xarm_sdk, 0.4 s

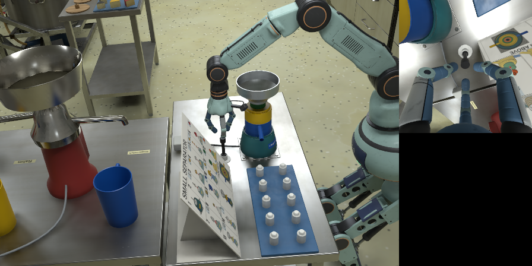R 541 -15 138, 0 0 -100, 81 59 0, 35, tips 0 -25 147, 22 13 146, -22 13 147. Base. Camera 575 1294 1063, 3 -82 -58, -100 3 -9
arm.set_servo_cartesian([540.5, -14.6, 138.5, -179.9, -0.2, 125.9])
arm.set_gripper_position(207)
arm.move_thumb(0.0, -24.9, 146.9)
arm.move_index(22.3, 12.8, 146.3)
arm.move_middle(-21.6, 12.8, 146.6)
base.move(0.0, 0.0, 0.0)

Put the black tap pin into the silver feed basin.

arm.set_servo_cartesian([539.9, -14.9, 129.1, -179.8, -0.1, 125.7])
arm.set_gripper_position(209)
arm.move_index(22.2, 12.8, 146.0)
arm.move_middle(-22.2, 13.2, 145.8)
